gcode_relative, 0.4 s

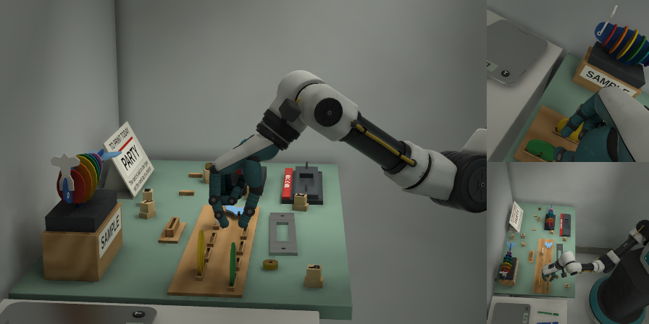R 688 -142 908, 9 22 -97, 93 -38 0, 5, tips 15 32 124, 16 61 125, 6 44 74, -10 40 66, -21 39 59. Base. Camera 1030 1003 1326, -29 -92 -26, -95 30 0

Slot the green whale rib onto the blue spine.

G91 G1 X0.9 Y-0.3 Z-24.3 A0.0 B0.0 C0.0 S0.0
M100 (thumb) 0.0 3.8 -0.9
M100 (index) 0.8 -5.8 -0.1
